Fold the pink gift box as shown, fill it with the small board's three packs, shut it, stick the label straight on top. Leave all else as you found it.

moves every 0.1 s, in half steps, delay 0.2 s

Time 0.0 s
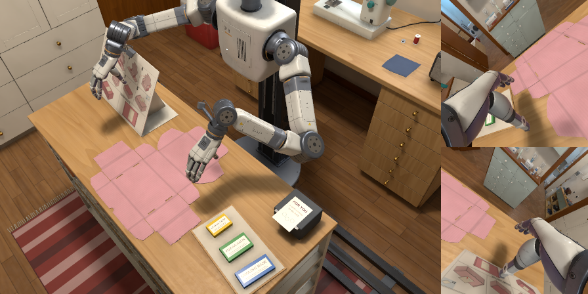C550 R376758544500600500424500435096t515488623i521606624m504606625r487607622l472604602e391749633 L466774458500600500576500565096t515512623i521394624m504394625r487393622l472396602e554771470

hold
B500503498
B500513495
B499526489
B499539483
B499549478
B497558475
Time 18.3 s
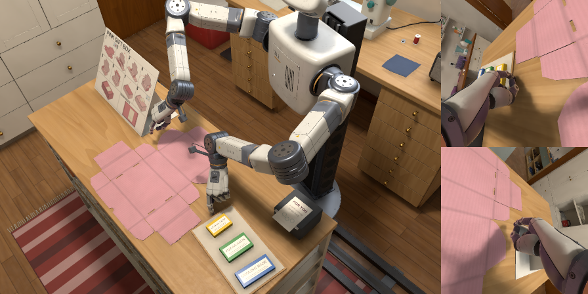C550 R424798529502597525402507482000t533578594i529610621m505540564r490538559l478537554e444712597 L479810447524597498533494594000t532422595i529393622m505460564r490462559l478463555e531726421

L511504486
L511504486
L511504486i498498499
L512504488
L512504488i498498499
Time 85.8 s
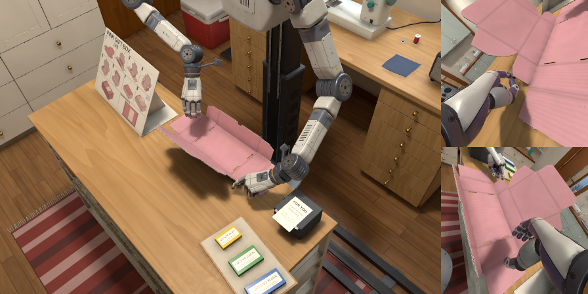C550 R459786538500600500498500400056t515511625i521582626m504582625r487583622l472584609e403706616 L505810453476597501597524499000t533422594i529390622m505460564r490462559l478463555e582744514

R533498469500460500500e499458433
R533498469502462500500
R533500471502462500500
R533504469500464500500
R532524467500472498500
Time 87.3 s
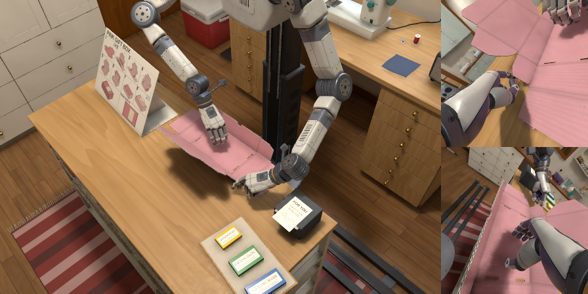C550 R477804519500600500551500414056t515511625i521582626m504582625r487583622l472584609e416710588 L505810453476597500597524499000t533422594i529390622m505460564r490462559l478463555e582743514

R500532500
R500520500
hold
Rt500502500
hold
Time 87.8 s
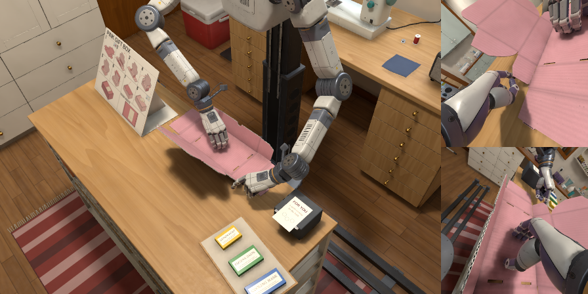C550 R477809519501600500551499414057t515510624i521581625m504582625r487583622l472584609e418713588 L505810453476597500597524499000t533422594i529390622m505460564r490462559l478463555e582743514

Rt500503500i501503500
hold
Rm500501501
Rt500504500i501503500m500501501 L501500496
Ri501504500
hold
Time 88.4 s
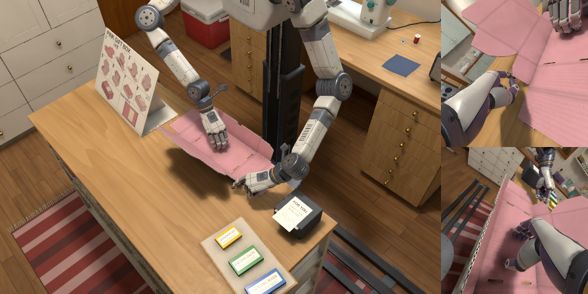C550 R477810519501600500551499414057t515510624i521581625m504582625r487583622l472584609e418714588 L505810453476597500597524499000t533422594i529390622m505460564r490462559l478463555e582743514

Ri500503500
Rt500505501m500502501
hold
Rt500506500i499500500 L504496509
Rt500506500i499498500 L508486529
L517476546
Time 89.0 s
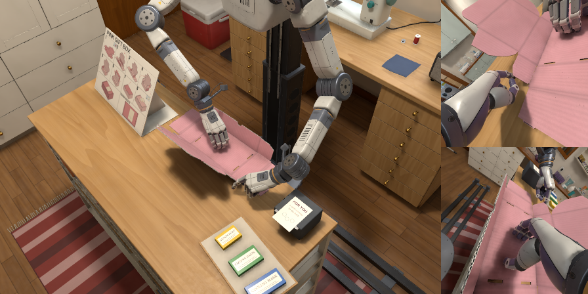C550 R477810519500600500551500414058t515510625i521585625m504582625r487583622l472584609e418713588 L506810453476597500597524499000t533422594i529390622m505460564r490462559l478463555e582743514

Ri500497500 L524470548
Rt500507500 L522470551
Rm500503501 L513472555500498502500
L497480558501496504500
Rt500508500i500497501 L485488560501492506500i501500499
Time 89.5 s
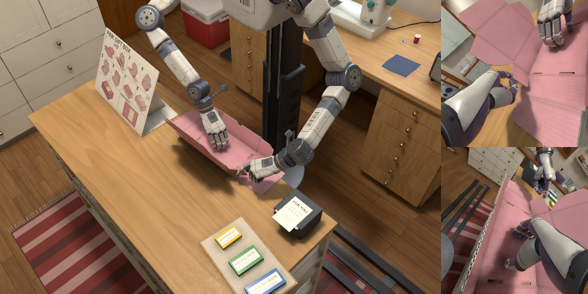C550 R478810519500600500551500414058t515510624i521583625m504582625r487583622l472584609e418713588 L510803465476597500597524500000t533422594i528390622m505460564r490462559l478463555e591741522

L468498557500490508500
L459506551500490510500i501498499e481516561
Rt500508500i500497500m500503501 L450514538500490510500i501499500
L444522525500488508500
L445526513500490508500i501498499
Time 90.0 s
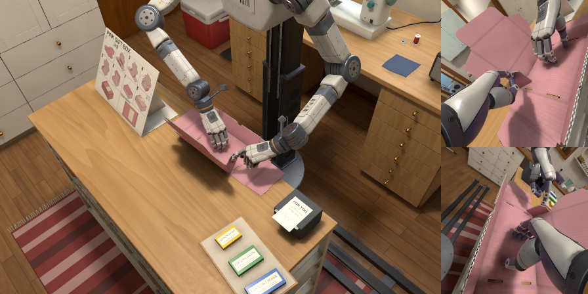C550 R477809519501600500551499414058t515510625i521583626m504582625r487583622l472584609e418714588 L504801479470595498595530507000t533422594i528391621m505460564r490462559l478463555e593742536

Rt501509499 L454524503499492506500
Ri500496499 L477504498
L504476501500500500500
L530448507502504498500
Ri500500501 L545436514501506496500i500500501
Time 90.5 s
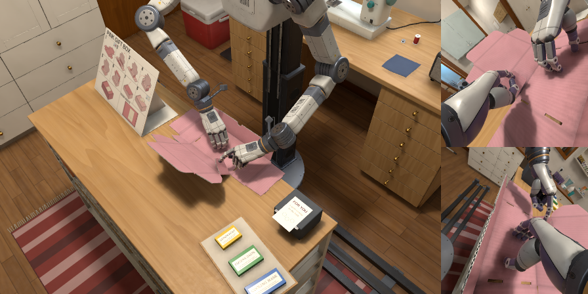C550 R477810519501600500551499414056t515511624i521581625m504583625r487583622l472584609e418714588 L494805481465594495593535513000t533422594i529390621m505460564r490462559l478463555e585746542

Rt500508500i500502500 L561446519501506494500
Ri500503500 L580470523501506494500e562458525
Rt500507500m500501501 L593492527501508494500e561454531
L597500530501510494500i500501500
Rm500501502 L597500530501510494500
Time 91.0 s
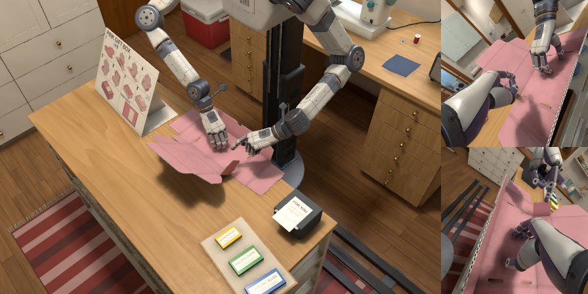C550 R477810519500600500551499414055t515512624i521581625m504583625r487583622l472584609e418714588 L509793487469595497595531509000t533422594i529389622m505460564r490462559l478463555e598739545

Rt500506501 L599500530501508494500
Rm500501502 L597504526501508494500
L595508527503508493500
Rt500506500 L582526523503508493500
L561550519
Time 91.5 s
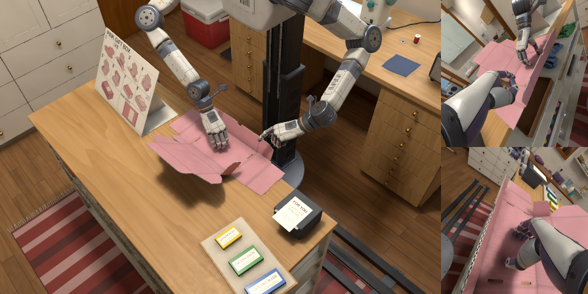C550 R477809519500600500551499414055t515512625i521582625m504582626r487583622l472584609e418714588 L534793494474596499596526502000t533422594i529390622m505460564r490462559l478463555e612725553

L541564512
Rt500506499m500502501 L526560507
L515542503
L506522501
Rt500506500
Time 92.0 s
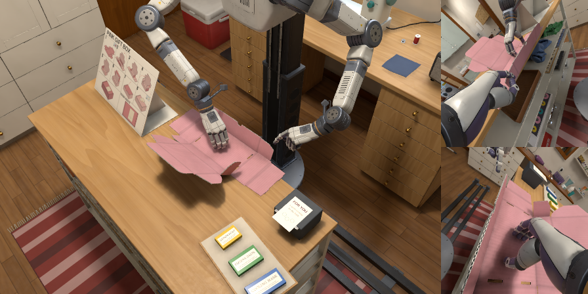C550 R477809519500600500551499414055t515512625i521582625m504582626r487583622l472584609e418714588 L547805499476597500597524499000t533422594i529390622m505460564r490462559l478463555e613723557

hold
Rt500505500
L497500494
Rm500502501 L484494481
L469486465
L455482456
L449482459
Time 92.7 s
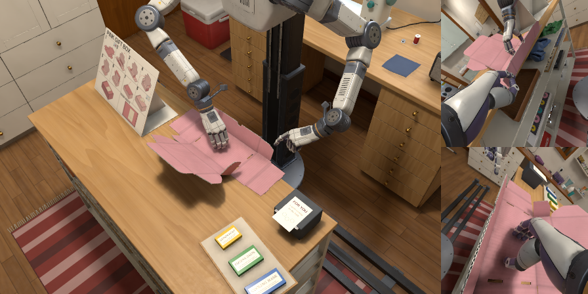C550 R477809519500600499551499414056t515512624i521582625m504582625r487583622l472584609e418714588 L547806498476597500597524499000t533422594i529390622m505460564r490462559l478463555e612724556

L443482470500502500500
L438482483500504498500
L433484499499510494500i499498499
L435486512498516492500i499496499
L442492527500520490500i500495498
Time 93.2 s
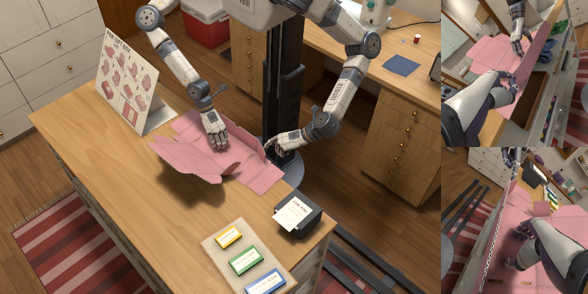C550 R477809519500600500551500414056t515512624i521582625m504582625r487583622l472584609e418714588 L534801490476597501597524498000t533422594i529393622m505460564r490462559l478463555e610728547

L453496540500522488500e490510480
Rt500504500 L468500543498520490500
L483500538498516492500i502497499
L495480517i502498499
L503456493502500502500
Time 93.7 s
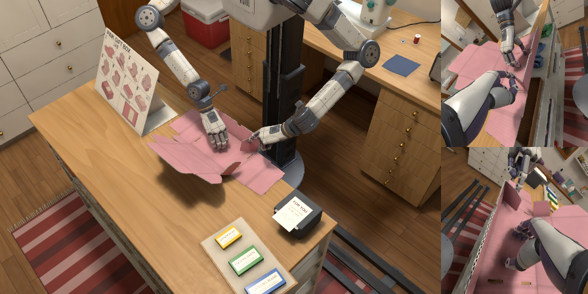C550 R477810519500600500551500414056t515512624i521582625m504582625r487583622l472584609e418714588 L522799496485599502597516483000t533422594i528390621m505460564r490462559l478463555e608731541

L517456470502494512500i501500500
L534478453504492520500i500501501
L547504438505490527500i499502501e502500510
L554520431506488531500
L557534436505486536500
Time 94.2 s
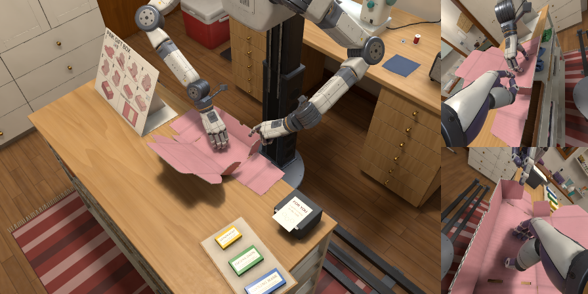C550 R477810519500600500551500414056t515512624i521582625m504582625r487583622l472584609e418714588 L524792496480598503596520482000t533422594i529388621m505460564r490462559l478463555e612727540

L560542452504486534500i500501500
L560560484502488534500
L563576512502490532500
L563588529502490532500
L554592528502490530500
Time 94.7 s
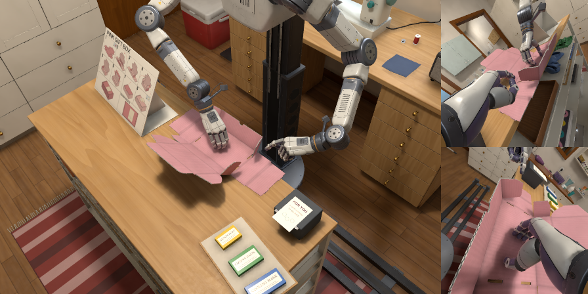C550 R477810519500600500551500414056t515511624i521582625m504582625r487583622l472584609e418714588 L538800483453588504588548493000t533422594i529390621m505460564r490462559l478463555e606733544

L530594519501492518500
L507592507501498506500
L494580501
L493560497
L496534499
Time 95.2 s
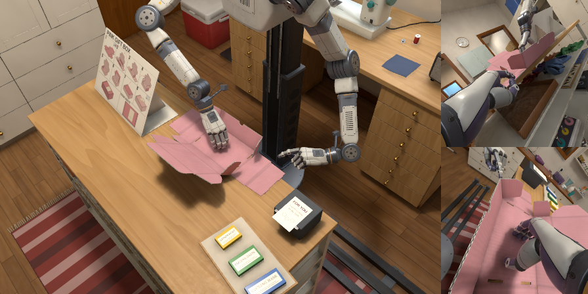C550 R477810519500600500551500414056t515512624i521582625m504582625r487583622l472584609e418714588 L547821489435576500576565500000t533422594i529391621m505460564r490462559l478463555e593742539

hold
hold
Rt500503500
hold
L491502496
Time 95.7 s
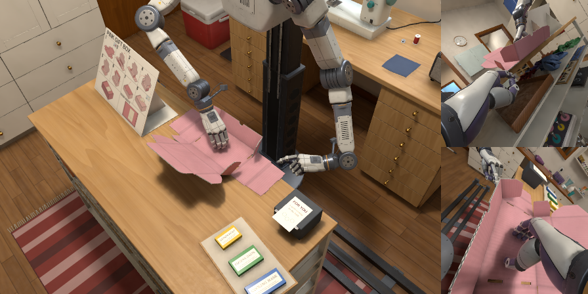C550 R477810519500600500551500414056t515512624i521582625m504582625r487583622l472584609e418714588 L547829489435576501576565499000t533422594i529391621m505460564r490462559l478463555e587745532

L476500492
L463500489
Rt500504501 L459500488
L463496489
L470486492
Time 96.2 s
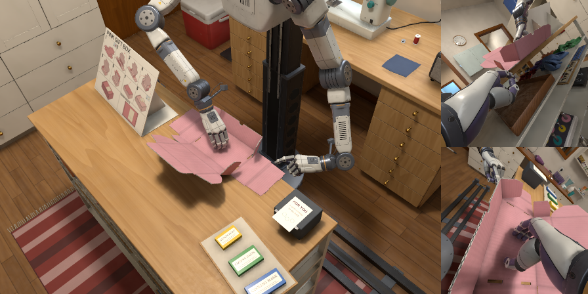C550 R478810519500600500551499414056t515511624i521582625m504582625r487583622l472584609e418714588 L543829488436577501577564499000t533422594i529391621m505460564r490462559l478463555e586746532

Rt500503500 L480470494
L489454498e532486539
L491444504e539480545
Rm501503501 L486442511
L477446519i499497499
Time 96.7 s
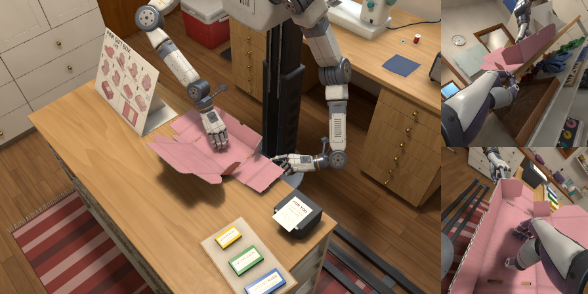C550 R478809519500600500551500414056t515511625i521582625m504582625r487583622l472584609e418713588 L537824487436577501577564499000t533422594i529392622m505460564r490462559l478463555e588745537

L470454526i499496499
L462464534e515486544
L457476539i500494498e523480532
Rm500503502 L459488539i501494498e526480517
L464498535i502493497e517488513
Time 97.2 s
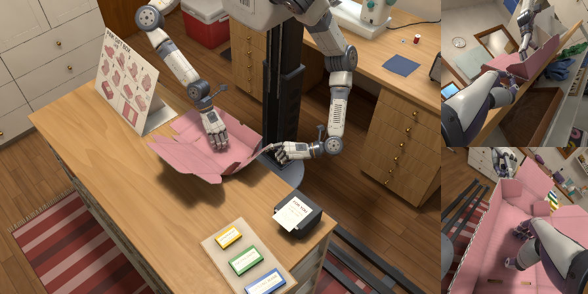C550 R477809519500600500551500414056t515512625i521582625m504582625r487583622l472584609e418714588 L531811492436577501577564499000t533422594i528393623m505460564r490462559l478463555e594741549

L483504516i502493497e505496505
L510510488i503493497e495506493
Rm500504501 L535518461i504493497e492510469
L552528443i504495498e492510449
Rm500504501 L565530447
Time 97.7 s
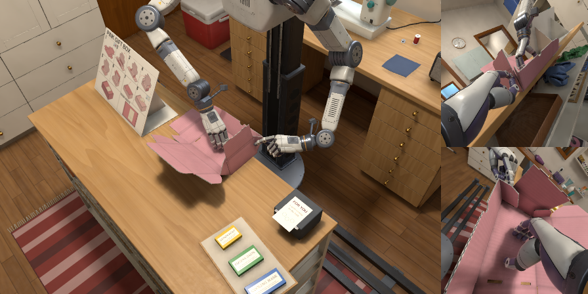C550 R477809519500600499551499414056t515511625i521582625m504582625r487583622l472584609e418714588 L526810498436576501576564500000t533422594i527389621m505460564r490462559l478463555e597738551

L573522466i501501501
L577504475499502496500i499505502
Rt500503499 L568480471499508494500i498505502
L554460451498516488500
L535450430499522486500
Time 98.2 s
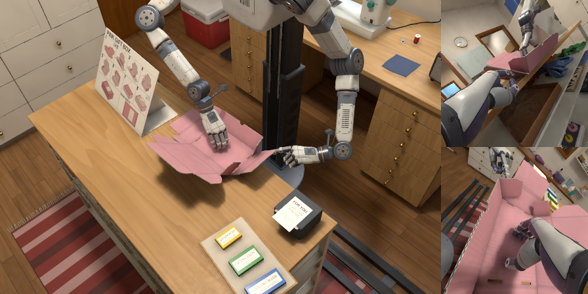C550 R477809519500600500551500414056t515512625i521582625m504582625r487583622l472584609e418714588 L542815488436577501577564499000t533422594i530387620m505460564r490462559l478463555e598739541

Rt499502500 L525446418499524484500e534464420
R498518502 L521448419499524484500e527464415
Rm500503502 L517456431497520486500e517466428
Rt499502501i500500501 L512466445498516488500
L507480464498510492500
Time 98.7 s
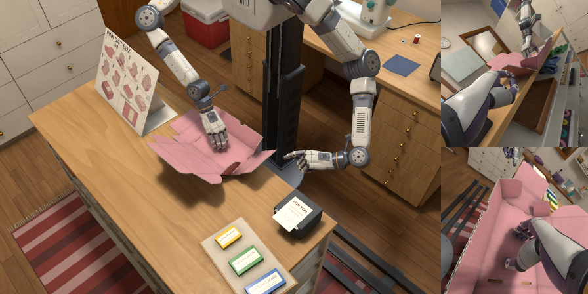C550 R477810519500600499551499414056t515511624i521582625m504582625r487583622l472584609e418714588 L552803472446584510582555484000t533422594i529390621m505460564r490462559l478463555e606731525

L502490481
L501498494
hold
hold
hold
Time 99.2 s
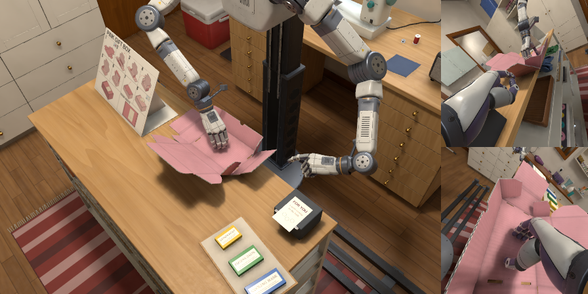C550 R478809519501600499551499414056t515511624i521582626m504582626r487583622l472584609e418714588 L554798465452587513583550477000t533422594i529390621m505460564r490462559l478463555e607727516

Ri501501499
Rm500504501 L498504498
hold
Rm500505501
Ri499500500
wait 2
